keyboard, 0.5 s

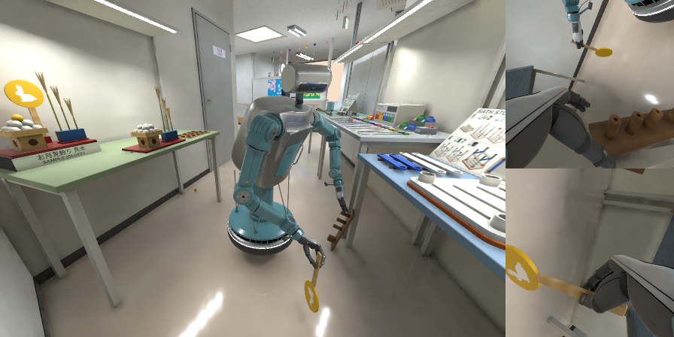R 285 723 620, 11 54 -83, 97 11 20, 2, tips 15 37 124, 21 54 126, 4 54 125. L 593 679 1025, 42 88 -20, 36 4 93, 96, tips 15 10 124, 21 -103 125, 4 -103 125. Base. Camera 1036, -1 37 93, 100 1 0

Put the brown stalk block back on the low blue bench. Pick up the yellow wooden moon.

R> x2 B -61 31 4.0
